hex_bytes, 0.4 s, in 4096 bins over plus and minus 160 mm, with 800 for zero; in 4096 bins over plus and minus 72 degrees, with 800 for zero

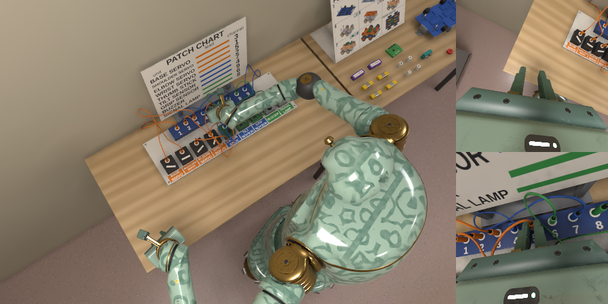R -47 1356 712, -37 74 57, 84 0 55, 10. L -200 1163 154, -36 87 35, 70 0 72, 26. Base. Camera 1412, 1 93 36, 100 -1 0

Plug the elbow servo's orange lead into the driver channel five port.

8437F57C2800800800FFE800800800800800800C3A800800800
